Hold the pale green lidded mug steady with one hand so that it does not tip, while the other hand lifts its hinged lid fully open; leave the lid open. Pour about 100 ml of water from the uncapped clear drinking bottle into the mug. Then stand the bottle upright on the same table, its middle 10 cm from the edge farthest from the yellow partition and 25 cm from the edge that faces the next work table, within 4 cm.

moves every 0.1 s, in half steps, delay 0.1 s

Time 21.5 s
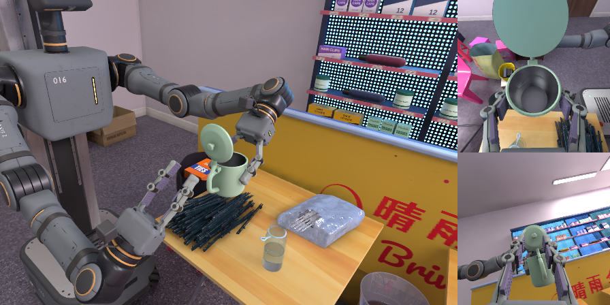C526 R483572368556431546579526444035e390599395 L505582394452562438421500562076e470568477

hold
L502502510500496500500
L508506520500490500500
L518516534500482500500
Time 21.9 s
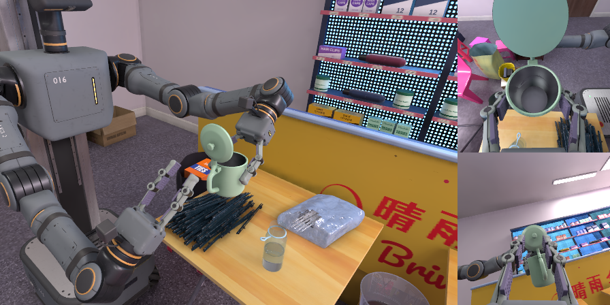C526 R482572368556431546579526444035e390599395 L506582394453562438420500561076e470571478

L527524551499476502500
L537536567499466502500
L547544582499458502500
L554550590500452500500
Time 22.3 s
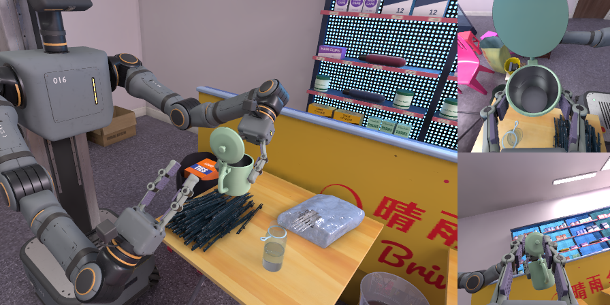C526 R482572368556431546579526444035e390599395 L511588403464562430411500546076e470588487

L558552596500450500500
L559554597500448500500
L558554599500448500500
L558556599500448500500
